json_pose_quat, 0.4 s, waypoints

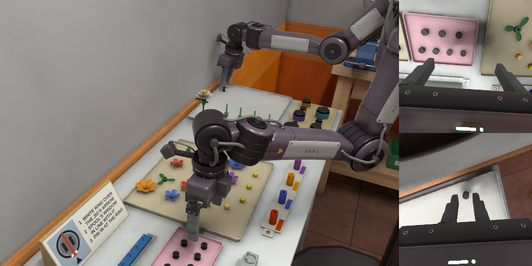R 654 -310 52, 19 -5 -98, -25 -97 0, 25. L 380 481 91, 0 0 -100, 0 -100 0, 110. Base. Camera 149 1059 662, 35 -79 -51, -90 -43 5
{"right": {"position": [0.654, -0.310, 0.052], "rotation": [0.011, 0.987, -0.124, 0.099], "gripper": 0.025}, "left": {"position": [0.380, 0.481, 0.091], "rotation": [0.001, 1.000, 0.000, -0.001], "gripper": 0.110}, "base": [0.000, 0.000, 0.000]}

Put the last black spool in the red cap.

{"right": {"position": [0.653, -0.309, 0.033]}, "left": {"rotation": [0.000, 1.000, 0.000, -0.001]}}
